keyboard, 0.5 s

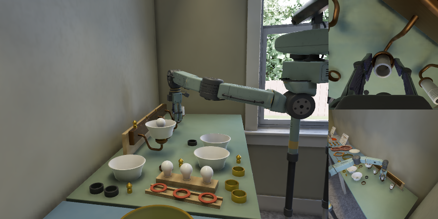R 54 360 1457, 0 100 0, -29 0 96, 56. Base. Camera 454, -1 21 98, 100 5 0

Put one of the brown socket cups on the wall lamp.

> f8 z15
